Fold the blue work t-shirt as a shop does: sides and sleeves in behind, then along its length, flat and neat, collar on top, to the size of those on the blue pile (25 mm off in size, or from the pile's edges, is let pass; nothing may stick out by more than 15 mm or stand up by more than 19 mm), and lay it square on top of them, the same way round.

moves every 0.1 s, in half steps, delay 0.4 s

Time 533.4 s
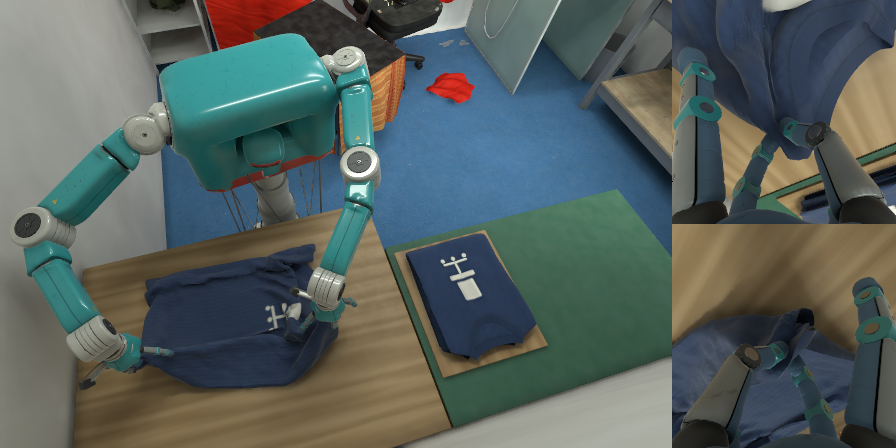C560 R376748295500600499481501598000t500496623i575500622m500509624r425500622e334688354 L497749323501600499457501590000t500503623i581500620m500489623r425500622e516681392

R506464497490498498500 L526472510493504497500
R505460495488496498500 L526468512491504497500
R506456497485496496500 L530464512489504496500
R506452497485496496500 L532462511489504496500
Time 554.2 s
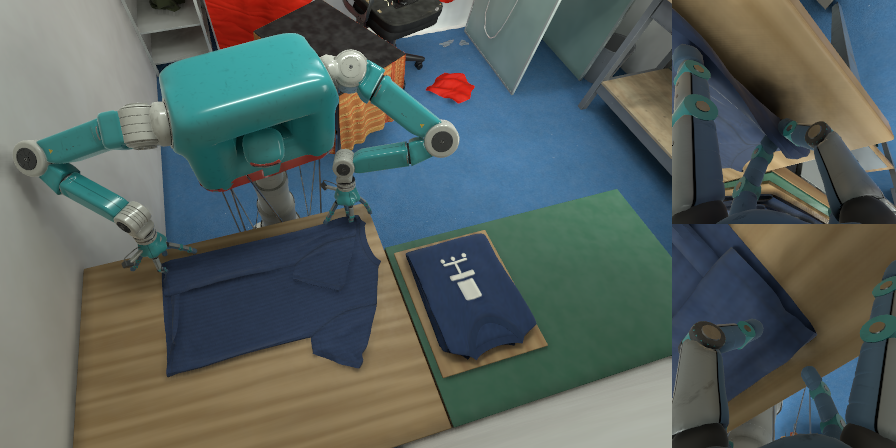C560 R367769372504599487472513595051t500467623i592500612m500532623r404500608e304695412 L513776415510594467473534590000t500502623i583500619m500489623r425500622e575701436

R524488446
R527492453
R531494461
R535494462498500498500
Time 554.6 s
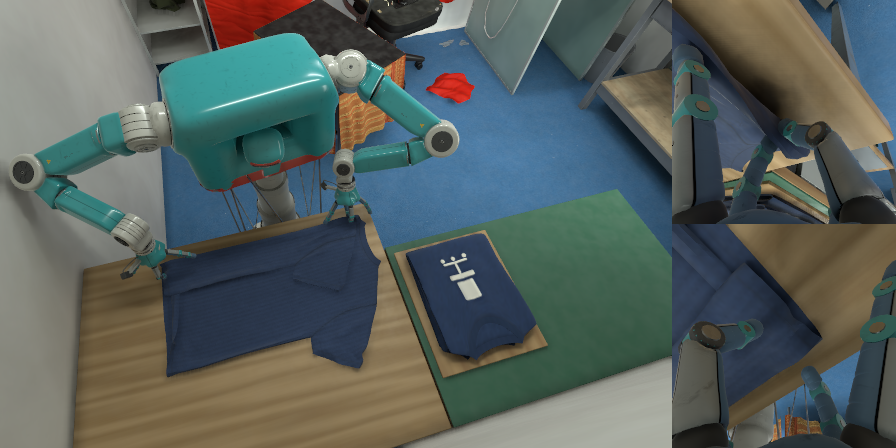C560 R368766365500600498471502596051t500467623i592500612m500532623r404500608e307698401 L513776415510594467473534590000t500502623i583500619m500489623r425500622e575701436

R539496464496500499500
R539498464
R537500466
R536502468498500500500
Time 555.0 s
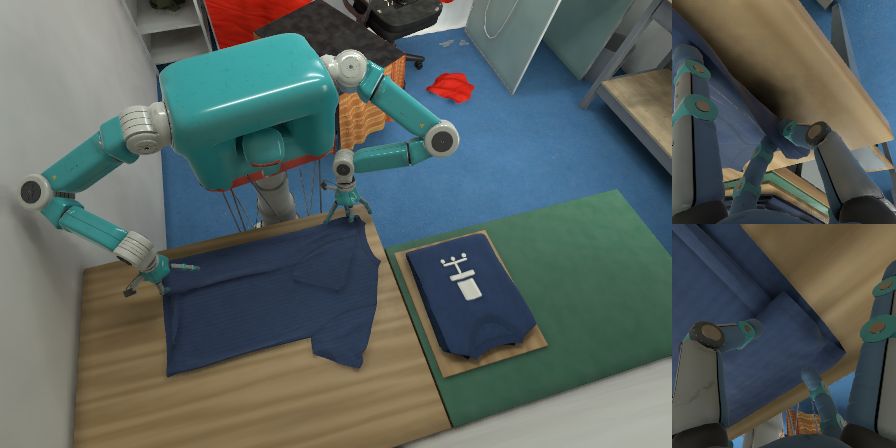C560 R374765354499600502471498596051t500467623i592500612m500532623r404500608e313704390 L513776415510594467473534590000t500502623i583500619m500489623r425500622e575701436

R530504473
R527504478
R522506483
R516504485
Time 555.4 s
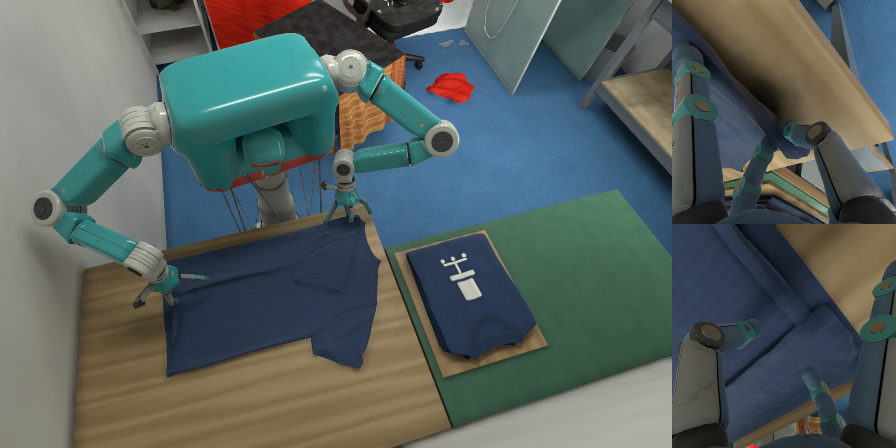C560 R383765346500600501471499596051t500467623i592500612m500532623r404500608e320710382 L513776415510594467473534590000t500502623i583500619m500489623r425500622e575701436

R511502492
R505500495
hold
hold
